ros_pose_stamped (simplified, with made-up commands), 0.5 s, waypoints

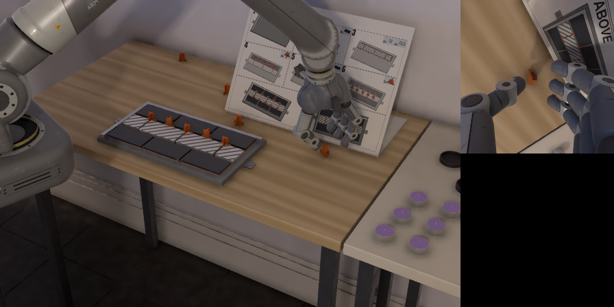R 720 -181 51, 22 5 -97, 95 -22 21, 35, tips 0 -30 176, 30 28 178, 0 28 178, -30 28 178. Base. Camera -239 -1129 906, 49 67 -56, 80 -60 -2
pose: {position: {x: 0.7201, y: -0.1809, z: 0.0513}, orientation: {x: 0.773, y: 0.624, z: 0.103, w: 0.051}}
gripper: {position: 0.0348}
thumb: {thumb_x: 0.0000, thumb_y: -0.0298, thumb_z: 0.1756}
index: {index_x: 0.0303, index_y: 0.0281, index_z: 0.1780}
middle: {middle_x: 0.0000, middle_y: 0.0282, middle_z: 0.1781}
ring: {ring_x: -0.0303, ring_y: 0.0281, ring_z: 0.1781}
base: {forward: 0.0000, left: 0.0000, turn_left: 0.000}

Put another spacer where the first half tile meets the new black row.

pose: {position: {x: 0.7188, y: -0.1813, z: 0.0323}, orientation: {x: 0.772, y: 0.625, z: 0.103, w: 0.052}}
gripper: {position: 0.0135}
thumb: {thumb_x: 0.0000, thumb_y: -0.0170, thumb_z: 0.1747}
index: {index_x: 0.0303, index_y: 0.0161, index_z: 0.1772}
middle: {middle_x: 0.0000, middle_y: 0.0163, middle_z: 0.1773}
ring: {ring_x: -0.0303, ring_y: 0.0149, ring_z: 0.1773}
base: {forward: 0.0002, left: 0.0000, turn_left: 0.000}
